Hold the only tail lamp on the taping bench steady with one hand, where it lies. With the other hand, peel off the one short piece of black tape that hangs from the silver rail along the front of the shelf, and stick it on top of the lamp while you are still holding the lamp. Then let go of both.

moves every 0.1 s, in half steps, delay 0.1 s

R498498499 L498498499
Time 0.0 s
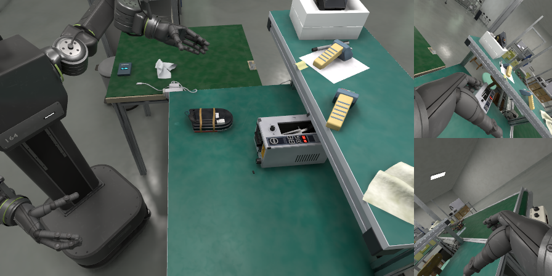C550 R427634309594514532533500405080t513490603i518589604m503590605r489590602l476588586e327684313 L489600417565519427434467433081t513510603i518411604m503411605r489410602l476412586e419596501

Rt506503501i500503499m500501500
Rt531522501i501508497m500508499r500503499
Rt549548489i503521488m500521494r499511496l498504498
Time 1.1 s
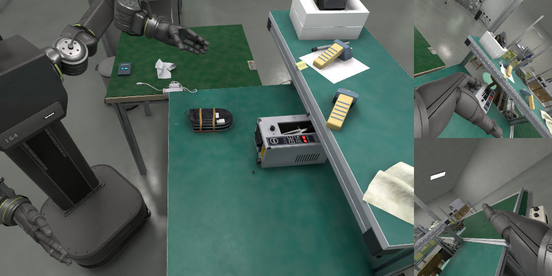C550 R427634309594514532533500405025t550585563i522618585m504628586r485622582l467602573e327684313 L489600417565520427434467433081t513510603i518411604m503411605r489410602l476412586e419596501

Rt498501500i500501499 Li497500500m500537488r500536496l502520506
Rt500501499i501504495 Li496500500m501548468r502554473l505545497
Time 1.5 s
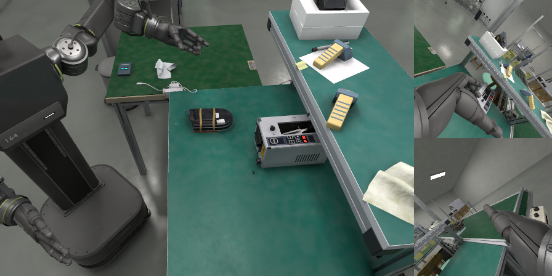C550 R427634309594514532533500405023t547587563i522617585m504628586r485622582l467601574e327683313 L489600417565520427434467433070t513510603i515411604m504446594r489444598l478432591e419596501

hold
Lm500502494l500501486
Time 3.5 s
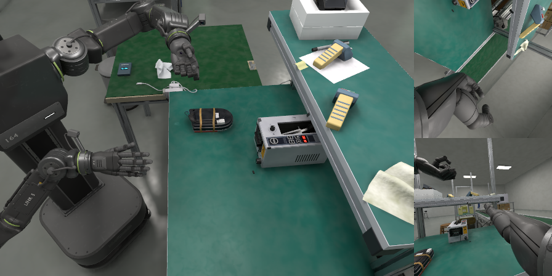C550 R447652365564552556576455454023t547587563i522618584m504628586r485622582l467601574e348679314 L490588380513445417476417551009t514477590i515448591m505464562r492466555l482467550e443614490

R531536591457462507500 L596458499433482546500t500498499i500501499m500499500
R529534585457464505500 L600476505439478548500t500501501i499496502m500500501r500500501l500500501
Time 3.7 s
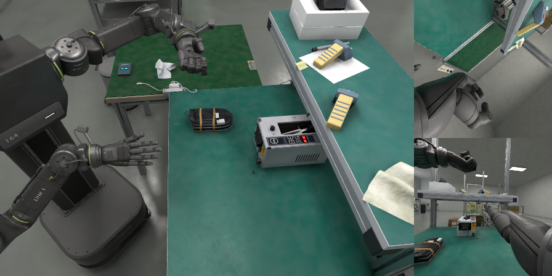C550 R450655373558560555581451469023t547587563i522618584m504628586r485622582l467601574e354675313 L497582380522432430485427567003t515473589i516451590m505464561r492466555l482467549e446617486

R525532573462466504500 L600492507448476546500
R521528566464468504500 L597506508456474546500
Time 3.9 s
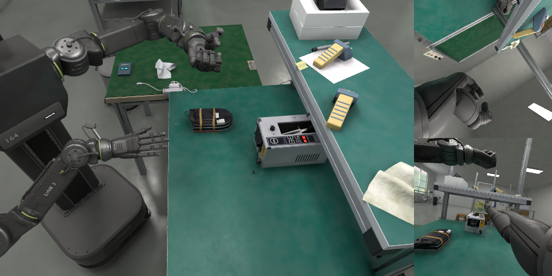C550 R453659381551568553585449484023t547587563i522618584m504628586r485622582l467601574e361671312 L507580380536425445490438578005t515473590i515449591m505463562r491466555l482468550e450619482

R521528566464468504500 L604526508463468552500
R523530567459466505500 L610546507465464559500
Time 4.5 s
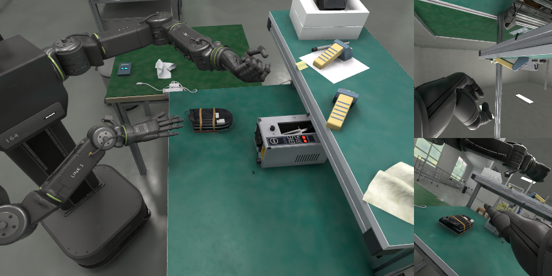C550 R459668397533586538585455527023t547587563i522618584m504628586r485622582l467601574e379655315 L536590382580442484490461592006t515474590i515447592m505464562r492466556l482467550e457616472

R515532550459466505500 L553628481501470573500
R513530543464470504500 L533622478506476568500e522478444
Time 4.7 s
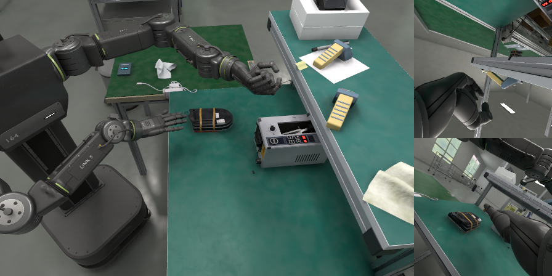C550 R460672402529591530582460541023t547587563i522618584m504628586r485622582l467601574e385646318 L544601382591459495488462592006t515474590i515447592m505464562r492466556l482467550e460615467

R510532538477478502500 L514606479508482560500
R509534534487488501500e517502544 L503584482508486548500
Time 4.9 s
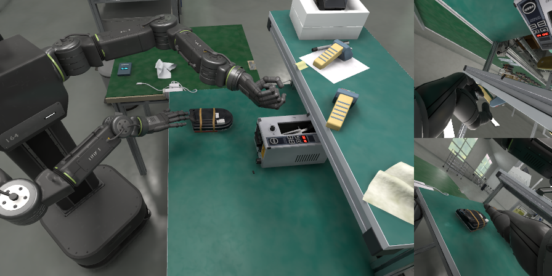C550 R462675406525594522578467553023t547587563i522618584m504628586r485622582l467601574e389640322 L548613380598479501490458590006t515474590i515447592m505464562r492466556l482467550e462614462

R504524524 L497552487506492531500
R501512513 L498526493
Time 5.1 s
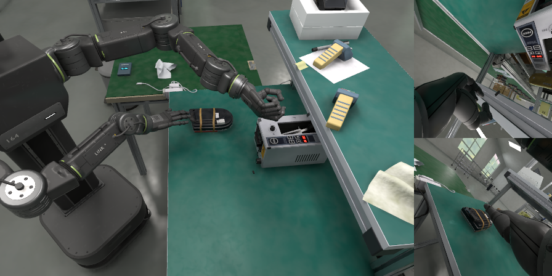C550 R463678409523596519576470558023t547587563i522618584m504628586r485622582l467601574e391639326 L549621379600494506492454589006t515474590i515447592m505464562r492466556l482467550e463612458

L497506497
L496498501499500502500
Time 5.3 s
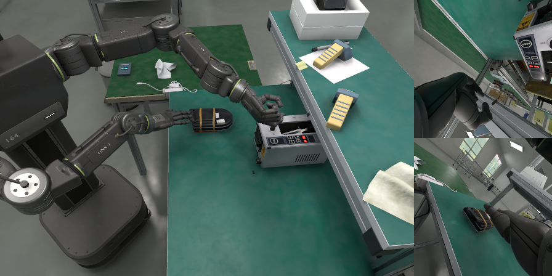C550 R463679410523596518575471559023t547587563i522618584m504628586r485622582l467601574e391641328 L549625378600500507494453588006t515474590i515447592m505464562r492466556l482467550e463612457

hold
hold
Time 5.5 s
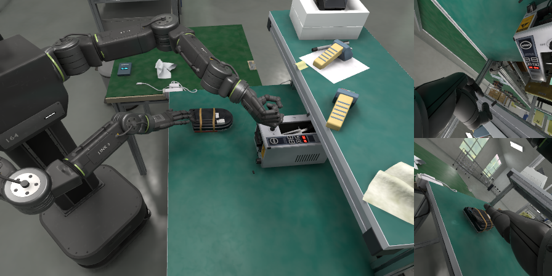C550 R463679410523596518575471559023t547587563i522618584m504628586r485622582l467601574e391641328 L549625378600500507494453588006t515474590i515447592m505464562r492466556l482467550e463611457

L498498499
hold
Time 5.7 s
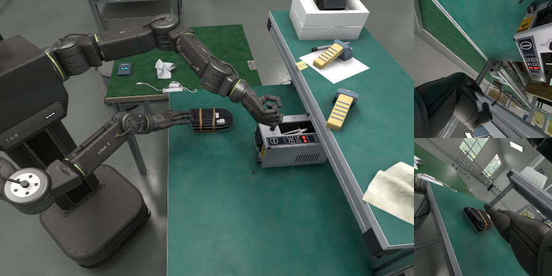C550 R463679410523596518575471559023t547587563i522618584m504628586r485622582l467601574e391641328 L549625378600501507494453588006t515474590i515447592m505464562r492466556l482467550e463611457

hold
R496498499
hold
hold
R496498501
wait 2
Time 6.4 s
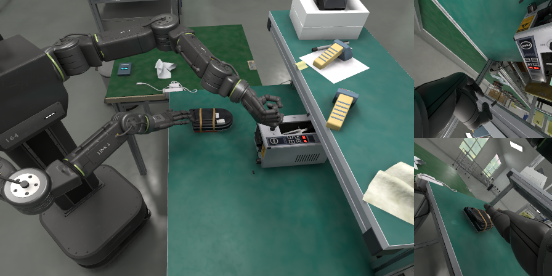C550 R463679410523596518575471559023t547587563i522618584m504628586r485622582l467601574e391641327 L549625378600501507494453588006t515474590i515447592m505464562r492466556l482467550e463611457

hold
R507506506503500497500 L504498499
R518514511504500495500e498528522 L513498497
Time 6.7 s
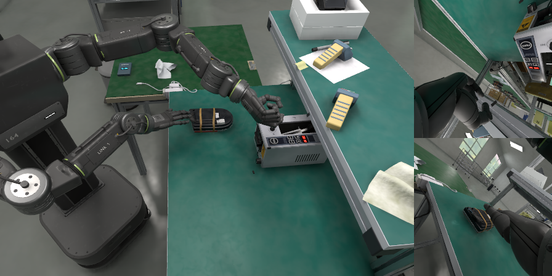C550 R463679410523596518575471559023t547587563i522618584m504628586r485622582l467601574e391641327 L549625378600501507494453588006t515474590i515447592m505464562r492466556l482467550e463611457

R526524518507502491500e493546533 L522498496
R530530519509502488500e492550537 L524498494
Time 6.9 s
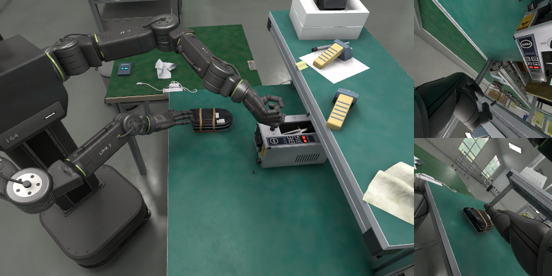C550 R465681411525595519575469558023t547587563i522618584m504628586r485622582l467601574e391642329 L550625378600501507494453588006t515474590i515447592m505464562r492466556l482467550e464611456

R528534520512502485500e490548535 L527496493
R526540518513502483500e487546532 L526496495498500499500
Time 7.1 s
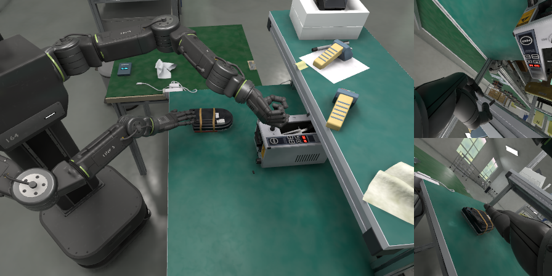C550 R468683413528594522574465557023t547587563i522618584m504628586r485622582l467601574e391647332 L553625377600501507494453588006t515474590i515447592m505464562r492466556l482467550e464611454

R522542517513502483500e485548533 L526496495
R517546513513502483500 L526496495
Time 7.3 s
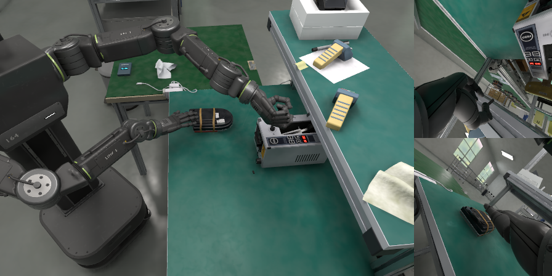C550 R470687415532591525573459555023t547587563i522618584m504628586r485622582l467601574e390650334 L556625377600501507494453588006t515474590i515447592m505464562r492466556l482467550e465611452

R511550507 L526498495
R505550505504500493500 L527498493
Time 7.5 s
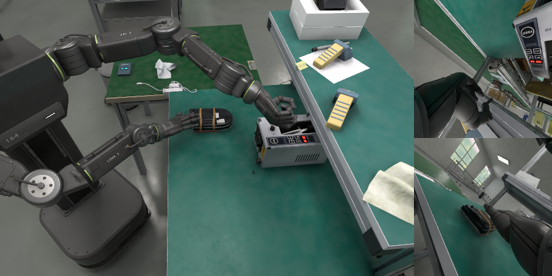C550 R472691416537589528571454553023t547587563i522618584m504628586r485622582l467601574e388655337 L558625377600501507494453588006t515474590i515447592m505464562r492466556l482467550e465611450

R501542502 L520498495
R499530502 L514498495
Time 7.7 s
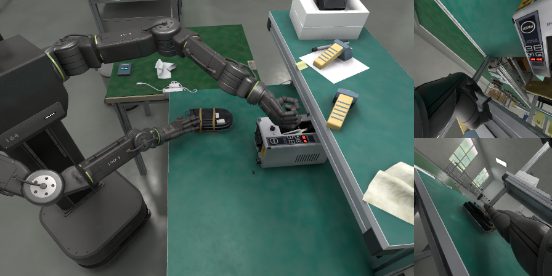C550 R473695416538588529570452553023t547587563i522618584m504628586r485622582l467601574e387658339 L561625376600501507494453588006t515474590i515447592m505464562r492466556l482467550e465611448

R498516499e502498507
Re503494503
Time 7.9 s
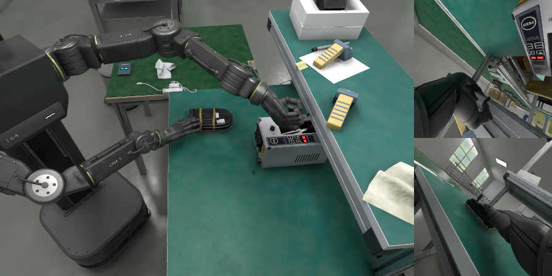C550 R473698417538588529570452553024t547587563i523619583m504628586r485622582l467601574e386659340 L562625376600501507494454588006t515474590i515447592m505464562r492466556l482467550e466611446

Ri500501498 L498498499
hold
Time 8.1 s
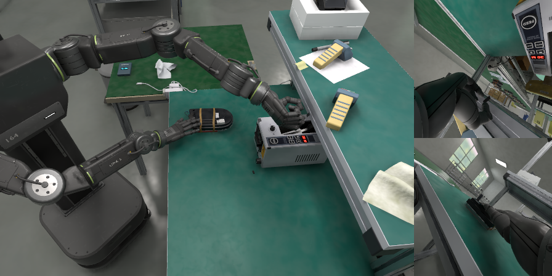C550 R473698417539587530570451553024t547587563i523620582m504629585r485622582l467601574e386659340 L562625376600501507494454588006t515474590i515447592m505464562r492466556l482467550e466611446

hold
Ri500501498m500499501
Ri500500498
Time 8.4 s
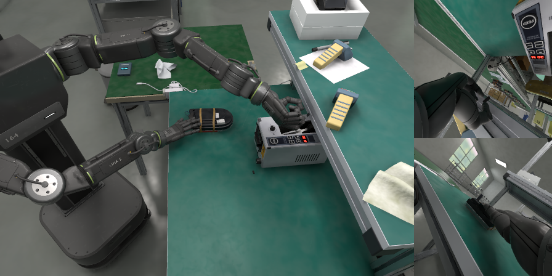C550 R473698417539587530570451553024t547587563i523621582m504629585r485622582l467602574e386659340 L562625376600501507494453588006t515474590i515447592m505464562r492466556l482467550e466610446

Ri500500498m499499501
Ri500500498m499499502 L494496500
Ri500500497
Rm500499501
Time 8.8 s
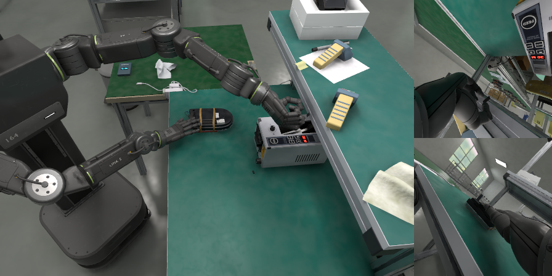C550 R473698417539587530570451553025t547587563i523621582m504629585r485622582l467602574e386659340 L562625376600501507494453588006t515474590i515447592m505464562r492466556l482467550e466610446

Ri499499499m500499501
Ri500500497m500500501 L496496499
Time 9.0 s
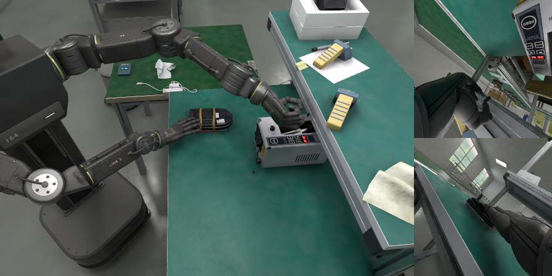C550 R473698417539587530570451553025t547587563i523620580m504629585r485622582l466602574e386659340 L562625376600501507494454588006t515474590i515447592m505464562r492466556l482467550e466610446

Ri500500501
Ri500500502m499499502
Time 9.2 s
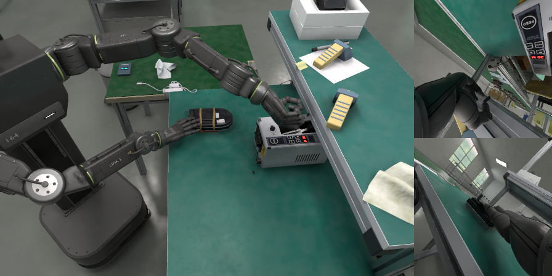C550 R473698416538588529570452553025t547587563i522620579m504630585r485622582l466602573e386659340 L562625376600501507494454588006t515474590i515447592m505464562r492466556l482467550e466610446

Ri500500502
R498500501i500498503m499498502
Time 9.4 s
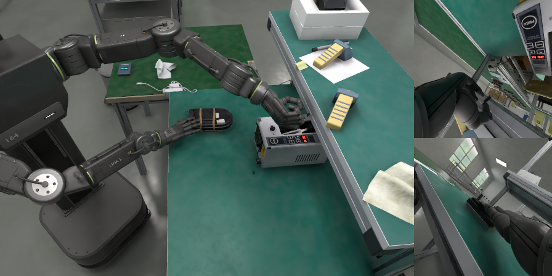C550 R473698416538588529570452553025t547587563i522621580m504630585r485622582l466602573e386659340 L562624376600501507494454588006t515474590i515447592m505464562r492466556l482467550e466610446

R498502499i500499501m500496504
Ri500499501m500496504l500500499
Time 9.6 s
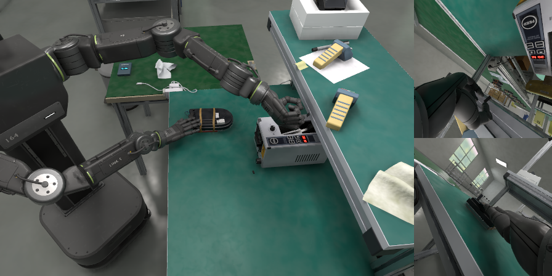C550 R473698417539587529570451553025t547587563i522621580m503629586r485622582l466602573e387658340 L562624376600501507494454588006t515474590i515447592m505464562r492466556l482467550e466610446

Ri500499501m500499500l500501498
Rl500501499
Ri500499501m500500499l500501499
Rm500499499
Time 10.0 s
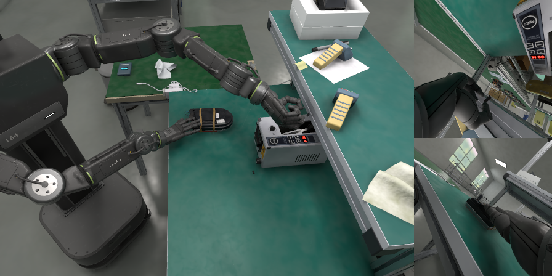C550 R473698417539587530569451553024t547587563i522620581m503629586r485622582l467602574e386659341 L562624376600501507494454588006t515474590i515447592m505464562r492466556l482467550e466610446

Rm500499499l500501499
Ri500500501m500499499 L499498498499500498500
Rm500499499 L502500492496500499500
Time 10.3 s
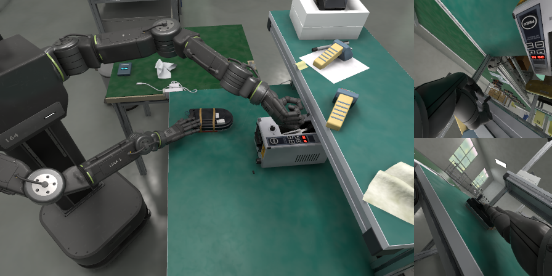C550 R473698416539587530569451553025t547587563i522620581m504629586r485622582l467602573e386659341 L562624376600501507494454588006t515474590i515447592m505464562r492466556l482467550e466610446

Ri500499502m500496502l500501499 L505500489
Ri500499501m500499498 L506500487496502499500
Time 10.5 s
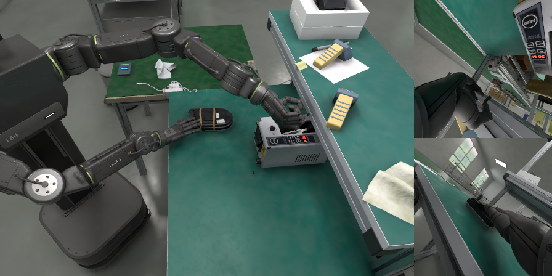C550 R473698416539587530569451553025t547587563i522621581m504629586r485622582l467603572e386659341 L562624375600500507494454589006t515474590i515447592m505464562r492466556l482467550e466611445

Rm500500497 L505500489496502499500
Ri500499502m500499498 L506500493
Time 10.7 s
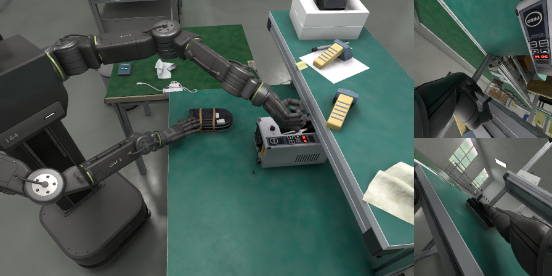C550 R473698416539587530570451553025t547587563i522621581m504629585r485622582l467603572e386659341 L563625374600500507494455589006t515474590i515447592m505464562r492466556l482467550e466611444

R496502501m500500499 L507498496
Rm500499503 L507496498
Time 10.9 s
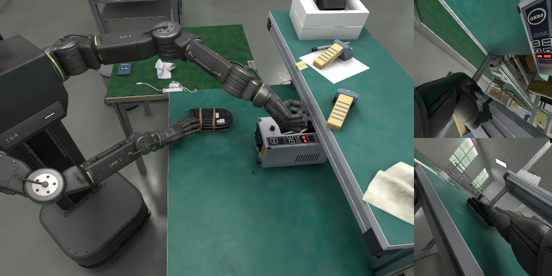C550 R473699416539587530570451553025t547587563i523622580m504629583r485622582l467604571e386659341 L564625373600500506494456590006t515474590i515447592m505464562r492466556l482467550e466611443

Ri500499502m500500502 L508496500
Ri500498503m500500503 L508498502
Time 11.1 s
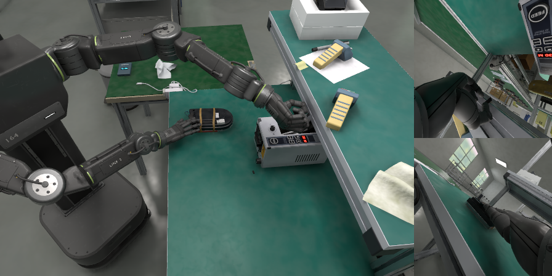C550 R473699416539587530570451553026t547587563i522622580m504629582r485622582l467604571e386659341 L565625373600500506495456590006t515474590i515447592m505464562r492466556l482467550e466611442

R498502501i500497503m500499502 L496498501
Rm500499503
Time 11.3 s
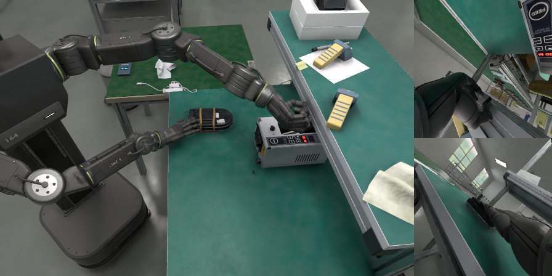C550 R473699416539587530570451553026t547587563i522622580m504630584r485622582l467604571e386659341 L565625373600500506495456590006t515474590i515447591m505464562r492466556l482467550e466611441

Ri501498502
R498502499i501497503m500498503
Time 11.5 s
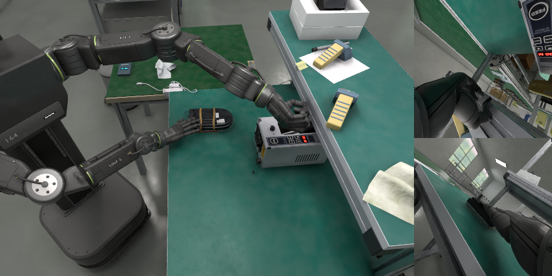C550 R473699417539587530570451553026t547587563i522622580m504630584r485622582l467604571e386659341 L565625373600500506495456590006t515474590i515447592m505464562r492466556l482467550e466611441

Ri501497504m500497503
Ri500496504m500496504
